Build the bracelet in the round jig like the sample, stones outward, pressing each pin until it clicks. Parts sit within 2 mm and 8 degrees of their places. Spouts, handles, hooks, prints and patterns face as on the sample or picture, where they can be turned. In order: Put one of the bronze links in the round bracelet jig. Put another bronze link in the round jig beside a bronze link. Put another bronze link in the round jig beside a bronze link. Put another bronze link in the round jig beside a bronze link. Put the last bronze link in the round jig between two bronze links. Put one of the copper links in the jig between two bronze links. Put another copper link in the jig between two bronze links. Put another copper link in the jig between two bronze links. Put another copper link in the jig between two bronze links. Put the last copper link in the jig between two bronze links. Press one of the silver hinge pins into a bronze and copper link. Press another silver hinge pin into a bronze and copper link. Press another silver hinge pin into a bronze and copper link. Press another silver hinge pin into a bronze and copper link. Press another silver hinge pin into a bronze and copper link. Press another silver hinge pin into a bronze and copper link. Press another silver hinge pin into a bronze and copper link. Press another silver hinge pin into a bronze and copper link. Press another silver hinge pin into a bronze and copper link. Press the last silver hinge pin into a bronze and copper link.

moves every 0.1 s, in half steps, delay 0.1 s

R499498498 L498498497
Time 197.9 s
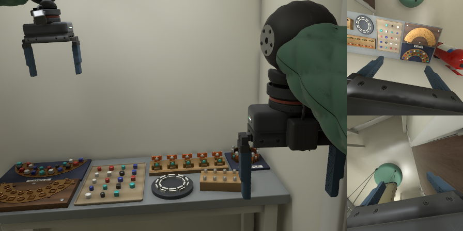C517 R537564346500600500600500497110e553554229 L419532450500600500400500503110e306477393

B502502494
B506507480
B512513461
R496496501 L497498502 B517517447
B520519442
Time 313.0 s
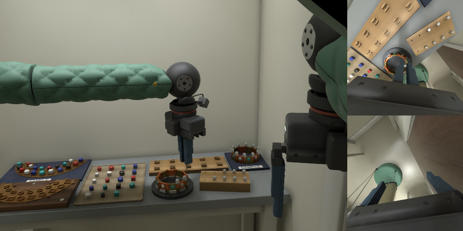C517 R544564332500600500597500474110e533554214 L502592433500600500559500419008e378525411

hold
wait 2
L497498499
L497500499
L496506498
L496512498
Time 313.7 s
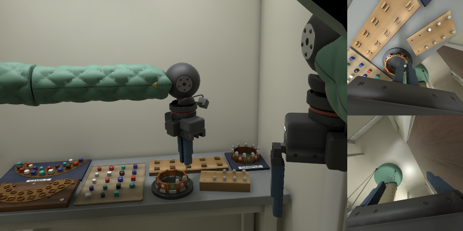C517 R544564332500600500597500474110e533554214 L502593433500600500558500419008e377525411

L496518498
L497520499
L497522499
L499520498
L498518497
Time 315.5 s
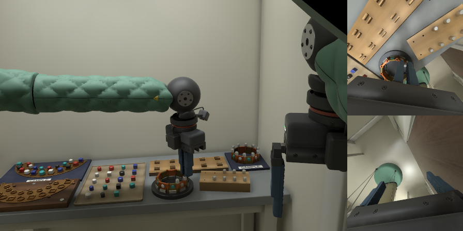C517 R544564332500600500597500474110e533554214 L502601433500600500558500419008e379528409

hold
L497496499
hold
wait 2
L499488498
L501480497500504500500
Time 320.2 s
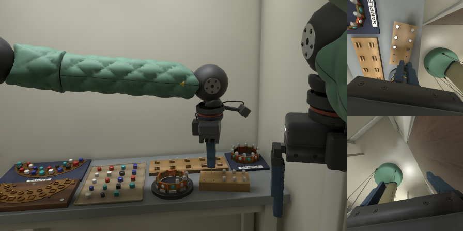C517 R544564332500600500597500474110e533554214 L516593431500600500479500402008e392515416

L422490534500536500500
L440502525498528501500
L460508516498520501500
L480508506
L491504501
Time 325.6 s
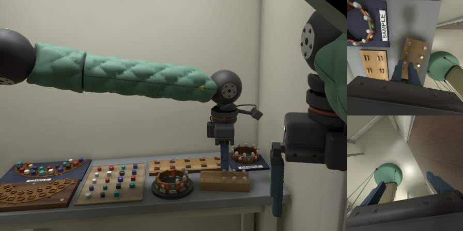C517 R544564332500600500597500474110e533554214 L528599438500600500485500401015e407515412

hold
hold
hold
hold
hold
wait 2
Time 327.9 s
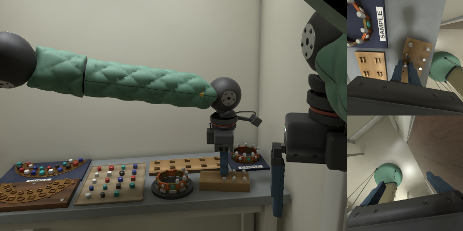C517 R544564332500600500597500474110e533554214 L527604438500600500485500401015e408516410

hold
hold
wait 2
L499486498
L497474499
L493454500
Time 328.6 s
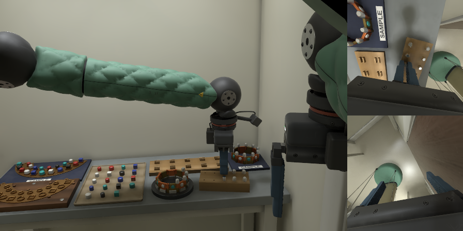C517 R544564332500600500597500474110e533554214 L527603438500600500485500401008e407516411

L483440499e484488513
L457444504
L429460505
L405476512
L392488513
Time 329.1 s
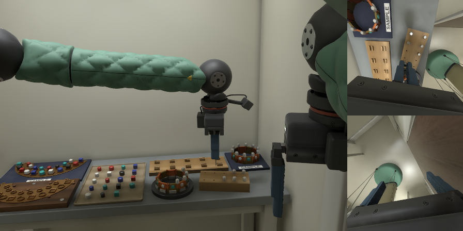C517 R544564332500600500597500474110e533554214 L519591439500600501485501401008e397513416

L398498512
L410500508
L437504505
L460508505
L481508500
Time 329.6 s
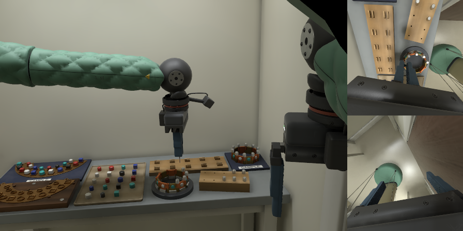C517 R544564332500600500597500474110e533554214 L496591442500600500485500401008e373513420

L493504500
hold
hold
hold
hold
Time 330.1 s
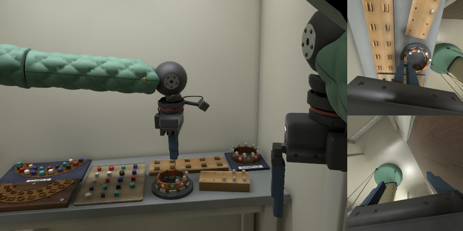C517 R544564332500600500597500474110e533554214 L494592442500600500485500401008e372513419

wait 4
L499496498
hold
hold
L498498497
hold
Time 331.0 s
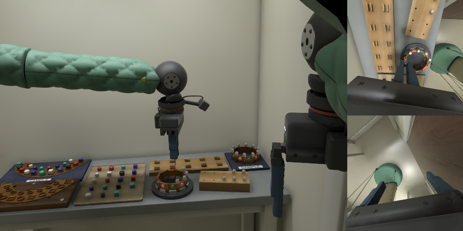C517 R544564332500600500597500474110e533554214 L494592442500600500485500401008e372513419

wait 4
L497498499
L498500501
L498506501
L497512499
L497516499
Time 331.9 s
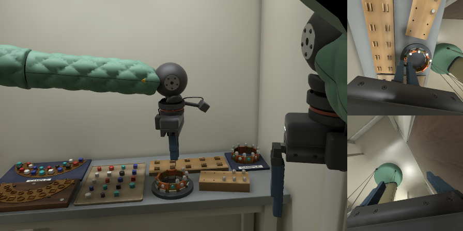C517 R544564332500600500597500474110e533554214 L494594443500600500485500401008e372514419

L499518498
L498520497
L496522498
L497520499
L497520499
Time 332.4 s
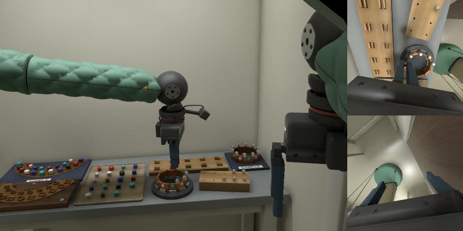C517 R544564331500600500597500474110e533554214 L494599442500600500485500401008e373516418

L497518499
L497516499
L497510499
hold
hold
L496506498
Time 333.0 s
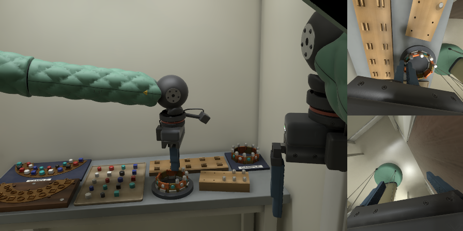C517 R544564332500600500597500474110e533554214 L494601442500600500485500401008e374517417

L496504498
L496500498
L496498498500498500510
L496498498500498500507
hold
hold
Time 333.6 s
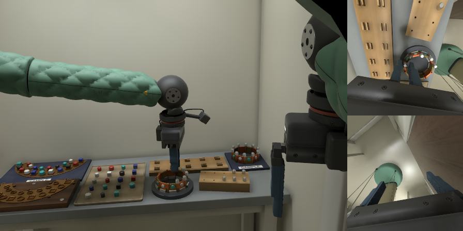C517 R544564332500600500597500474110e533554214 L494601442500600500486500401015e374517417

hold
L497496499
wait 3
L499488498
L502480496
L515474490
L531476482
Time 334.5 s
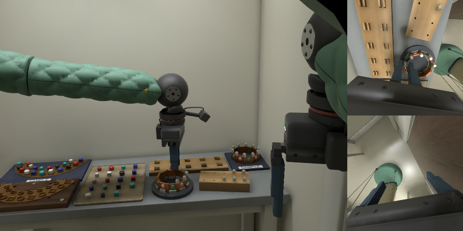C517 R544564332500600500597500474110e533554214 L494600442500600500486500401015e374516418

L556484473e559508488
L579492463
L589498457
L587496458
L576498463
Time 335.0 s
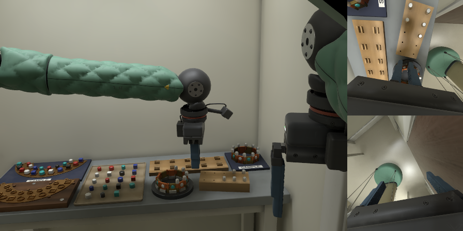C517 R544564332500600500597500474110e533554214 L511597435499600500486500401015e388517415

L561500470
L539506479
L525510486
L508508495
L502504496
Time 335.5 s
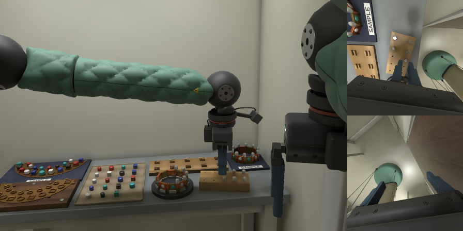C517 R544564332500600500597500474110e533554214 L525599429499600500486500401015e403518411

hold
hold
hold
L497496499
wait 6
L497500499
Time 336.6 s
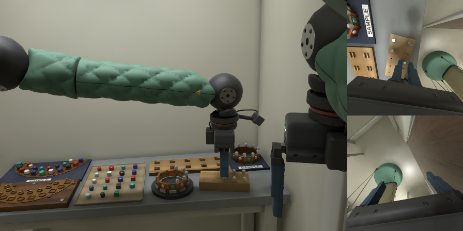C517 R544564332500600500597500474110e533554214 L526599428500600500486500401015e403518411

L497506499
L497512499
L497514499
L499512498
L499506498
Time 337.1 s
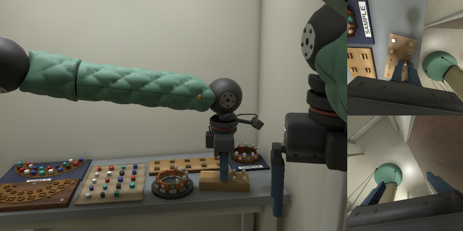C517 R544564332500600500597500474110e533554214 L526603429499600500486500401015e404519410

hold
hold
L498496497500500500485
hold
hold
L497496499
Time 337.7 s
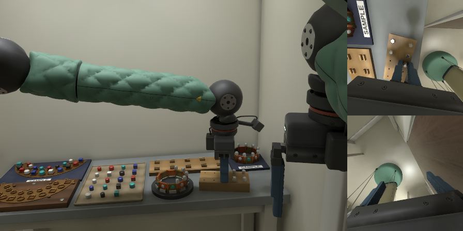C517 R544564332500600500597500474110e533554214 L526603428499600500486500401009e404519410

hold
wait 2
L497488499
L497478499
L494458499
L488444500
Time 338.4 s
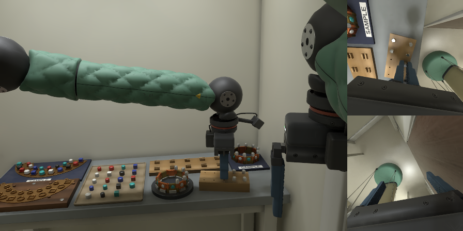C517 R544564332500600500597500474110e533554214 L526601429499600500486500401008e404518410

L468444509
L445456519e451492520
L420472528499500498500e431498519
L405486533e417498519
L399494535e416496517
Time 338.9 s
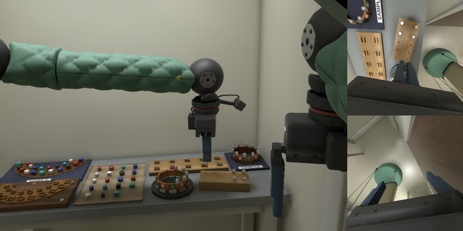C517 R544564332500600500597500474110e533554214 L513590433500600500486500401008e391515416

L402498533
L411498532
L428500525
L449504517
L468508509
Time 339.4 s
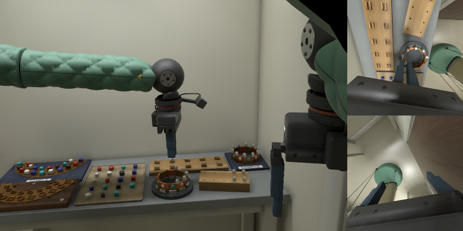C517 R544564332500600500597500474110e533554214 L491590441500600500486500401008e369514419

L485506503
L494502502
L497500499
hold
hold
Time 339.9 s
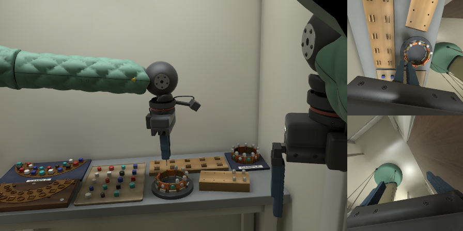C517 R544564332500600500597500474110e533554214 L488592442500600500485500401008e366514419

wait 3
L496500498
L496506498
L497512499
L499518498
L498520497
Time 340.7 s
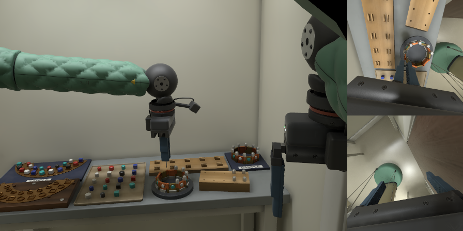C517 R544564332500600500597500474110e533554214 L488594442500600500485500401008e366515419

L498522497
L497520499
L497520499
L498520497
L496516498
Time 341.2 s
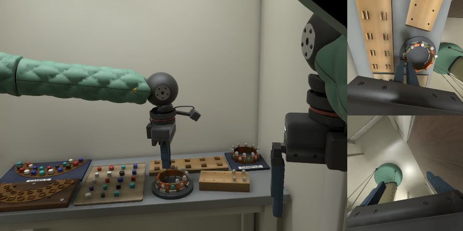C517 R544564331500600500597500474110e533554214 L488599442500600500486500401008e367517417

L497518499
hold
hold
L496510498
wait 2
L496506498
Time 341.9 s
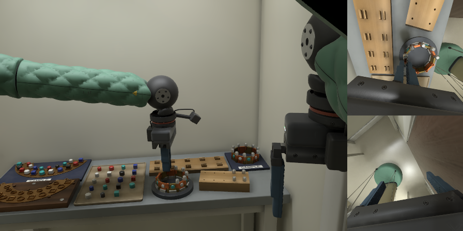C517 R544564331500600500597500474110e533554214 L488601442500600500486500401008e368517417

L496502498
L496500498
L496498498501500502510
L496498498501500502507
hold
hold
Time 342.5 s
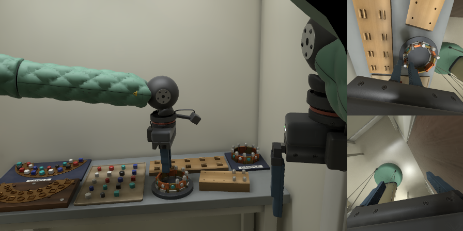C517 R544564332500600500597500474110e533554214 L488601442500600500486500401017e367517417

hold
L499496498
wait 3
L499488498
L502478499
L515474497
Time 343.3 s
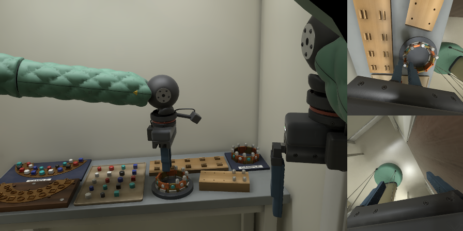C517 R544564332500600500597500474110e533554214 L488600442500600500485500401015e368517417

L534478494
L563486490
L583494489
L598496486
L601496487502502499500
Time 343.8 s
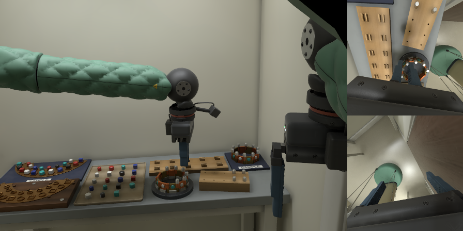C517 R544564332500600500597500474110e533554214 L506597440499600500486500401015e385516417

L601496487e611502473
L595496488
L583496489
L566498491
L543504493
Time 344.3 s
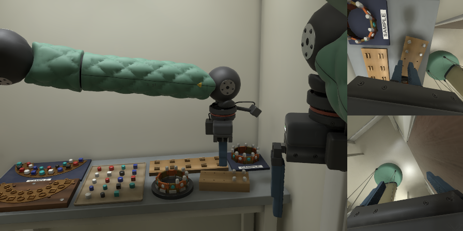C517 R544564332500600500597500474110e533554214 L528597438499600500485500401015e405515412

L526510495
L511508498
L503504498
L499500498
hold
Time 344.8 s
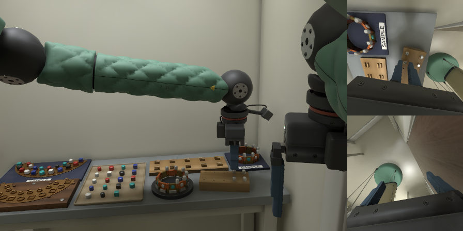C517 R544564332500600500597500474110e533554214 L534599437500600501485501401015e413515409

hold
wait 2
L497500499
L496504498
L496512498
L496516498
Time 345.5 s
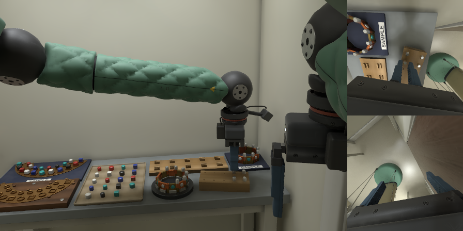C517 R544564332500600500597500474110e533554214 L534600437500600501485501401015e414515409

L499512498
L499504498
L497500499
hold
L496498498500500500485
